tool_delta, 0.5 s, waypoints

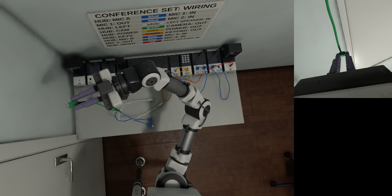R -205 589 65, -92 -3 -39, 39 1 -92, 16. Base. Camera 1319, 0 99 13, 100 0 0

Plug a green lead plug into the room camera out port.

R461516453500500500484 B500500500
